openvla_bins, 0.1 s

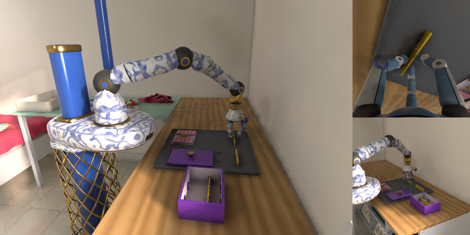R 306 94 1154, 2 94 34, -98 -4 18, 18, tips 0 -17 147, 14 8 147, -14 9 147. Base. Camera 509, -4 -95 -32

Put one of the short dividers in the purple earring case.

128 128 128 128 128 128 13 128 128 128 128 128 128 128 128 128 128 128 128
